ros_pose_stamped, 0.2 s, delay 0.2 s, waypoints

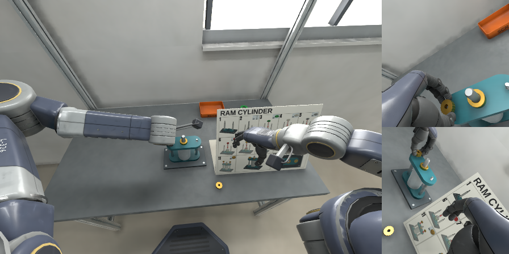R 347 -222 201, 0 0 -100, 86 50 0, 76, tips 14 1 124, 23 93 126, 6 93 126, -10 40 66, -22 39 59. L 455 48 155, 0 -1 -100, -98 -19 0, 20, tips 16 -30 124, 23 -64 125, 7 -66 125, -10 -43 56, -22 -42 51. Base. Head -5 50. Camera 109 -8 647, 64 -5 -77, -9 -100 0
right_pose: {position: {x: 0.3472, y: -0.2223, z: 0.2011}, orientation: {x: -0.499, y: -0.867, z: 0.001, w: 0.002}}
right_gripper: {position: 0.0762}
right_thumb: {thumb_x: 0.0145, thumb_y: 0.0014, thumb_z: 0.1242}
right_index: {index_x: 0.0234, index_y: 0.0925, index_z: 0.1257}
right_middle: {middle_x: 0.0065, middle_y: 0.0926, middle_z: 0.1256}
right_ring: {ring_x: -0.0098, ring_y: 0.0398, ring_z: 0.0662}
right_little: {little_x: -0.0216, little_y: 0.0394, little_z: 0.0591}
left_pose: {position: {x: 0.4552, y: 0.0479, z: 0.1554}, orientation: {x: 0.772, y: -0.636, z: 0.002, w: 0.004}}
left_gripper: {position: 0.0203}
left_thumb: {thumb_x: 0.0156, thumb_y: -0.0298, thumb_z: 0.1238}
left_index: {index_x: 0.0232, index_y: -0.0645, index_z: 0.1249}
left_middle: {middle_x: 0.0066, middle_y: -0.0657, middle_z: 0.1246}
left_ring: {ring_x: -0.0105, ring_y: -0.0428, ring_z: 0.0559}
left_little: {little_x: -0.0219, little_y: -0.0418, little_z: 0.0510}
base: {forward: 0.0000, left: 0.0000, turn_left: 0.000}
head: {pan: -0.086, tilt: 0.872}

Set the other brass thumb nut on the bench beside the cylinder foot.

right_pose: {position: {x: 0.3473, y: -0.2214, z: 0.2012}, orientation: {x: -0.499, y: -0.867, z: 0.001, w: 0.002}}
right_thumb: {thumb_x: 0.0145, thumb_y: 0.0015, thumb_z: 0.1242}
right_index: {index_x: 0.0234, index_y: 0.0927, index_z: 0.1257}
right_middle: {middle_x: 0.0064, middle_y: 0.0928, middle_z: 0.1256}
right_ring: {ring_x: -0.0098, ring_y: 0.0398, ring_z: 0.0664}
right_little: {little_x: -0.0215, little_y: 0.0394, little_z: 0.0591}
left_pose: {position: {x: 0.4565, y: 0.0495, z: 0.1557}, orientation: {x: 0.906, y: -0.422, z: -0.002, w: 0.000}}
left_gripper: {position: 0.0062}
left_thumb: {thumb_x: 0.0166, thumb_y: -0.0483, thumb_z: 0.1178}
left_index: {index_x: 0.0222, index_y: -0.0556, index_z: 0.1228}
left_middle: {middle_x: 0.0064, middle_y: -0.0574, middle_z: 0.1219}
left_ring: {ring_x: -0.0106, ring_y: -0.0425, ring_z: 0.0559}
left_little: {little_x: -0.0212, little_y: -0.0410, little_z: 0.0512}
base: {forward: -0.0002, left: -0.0003, turn_left: 0.001}
